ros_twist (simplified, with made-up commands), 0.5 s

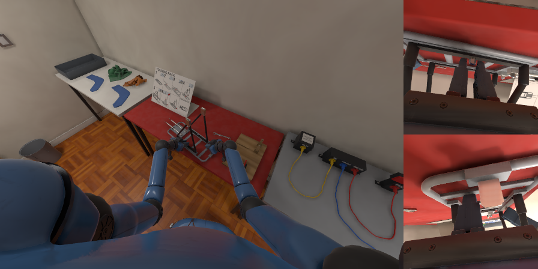R 615 59 24, 38 59 -71, -84 55 0, 0. L 610 208 37, 64 -38 -67, 51 86 0, 16. Base. Camera 101 12 805, 61 10 -78, 17 -99 0

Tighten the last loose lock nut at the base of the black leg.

right_twist: {linear: {x: 0.000, y: 0.000, z: 0.000}, angular: {x: 0.00, y: 0.00, z: 0.00}}
right_gripper: {position: 0.000}
left_twist: {linear: {x: -0.001, y: 0.001, z: 0.001}, angular: {x: 0.00, y: 0.00, z: 1.03}}
left_gripper: {position: 0.000}
cmd_vel: {linear: {x: 0.000, y: 0.000}, angular: {z: 0.000}}
